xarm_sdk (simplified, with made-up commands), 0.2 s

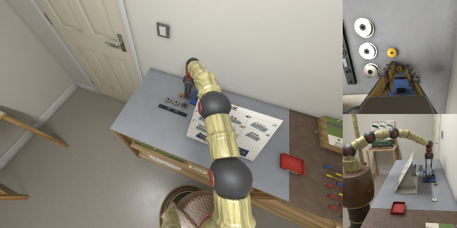R 593 597 22, 0 -1 -100, 94 33 -1, 31. Base. Camera 28 245 885, 36 33 -87, 68 -73 0
arm.set_servo_cartesian([593.0, 596.5, 21.7, -179.7, 0.3, 109.3])
arm.set_gripper_position(198)
base.move(0.0, 0.0, 0.0)

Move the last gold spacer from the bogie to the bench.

arm.set_servo_cartesian([593.3, 595.5, 43.1, -179.7, 0.3, 109.3])
